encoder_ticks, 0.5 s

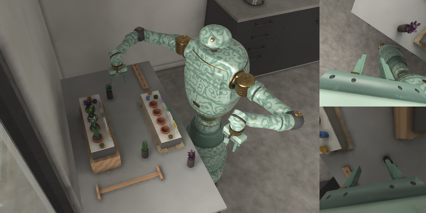R joints 91 71 -82 100 -129 114 -78, 451 -413 182, -1 0 -100, 94 -35 -1, 71. L joints 82 90 -62 126 144 -127 -101, 330 408 242, -1 0 -100, -5 -100 0, 38. Torso joints 353. Base. Camera 1163 839 1438, -44 -53 -72, -77 64 0
3083,2857,1111,3190,584,3349,1159,71,2980,3067,1344,3479,3681,599,904,38,353,0,0,2048

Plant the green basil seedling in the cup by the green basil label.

3061,2825,1094,2939,596,3281,976,71,2980,3068,1344,3479,3681,599,904,38,353,0,0,2048
